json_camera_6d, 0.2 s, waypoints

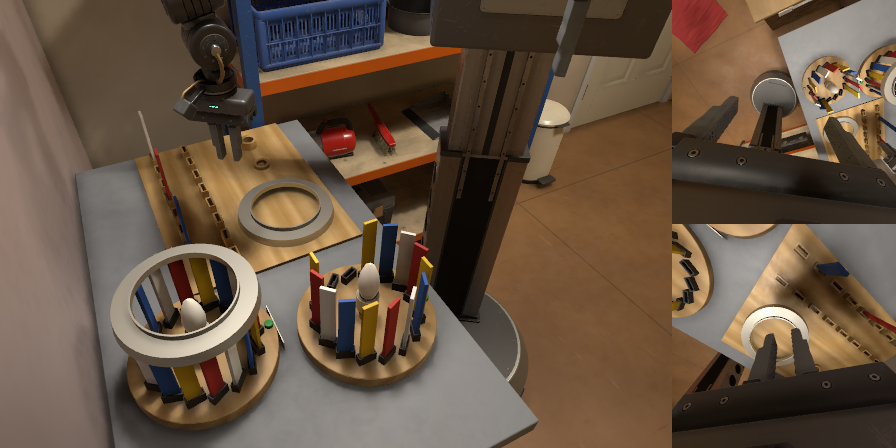R -196 -132 892, 1 73 68, -98 -14 16, 20. L 287 -157 483, 0 73 68, -99 -10 10, 110. Base. Camera 759, 0 -73 -68
{"right": {"position": [-0.196, -0.132, 0.892], "rotation": [-0.209, 0.667, -0.715, -0.978, -0.138, 0.157], "gripper": 0.020}, "left": {"position": [0.287, -0.157, 0.483], "rotation": [-0.141, 0.674, -0.725, -0.990, -0.097, 0.102], "gripper": 0.110}, "base": [0.000, 0.000, 0.000]}

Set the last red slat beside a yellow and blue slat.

{"right": {"position": [-0.251, -0.157, 0.919], "rotation": [0.029, 0.682, -0.731, -1.000, 0.019, -0.022], "gripper": 0.020}, "left": {"position": [0.288, -0.157, 0.483], "rotation": [-0.140, 0.674, -0.725, -0.990, -0.097, 0.102], "gripper": 0.110}, "base": [0.000, 0.000, 0.000]}
